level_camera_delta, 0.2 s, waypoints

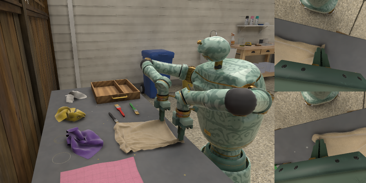R 141 527 1016, 0 100 -1, 33 -1 -94, 2. L 211 528 822, -1 100 0, 32 0 -95, 2. Base. Camera 563, 0 33 94, 100 0 0

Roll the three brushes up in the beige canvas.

R504504501501500499501 L504504501500500499501 B500500500
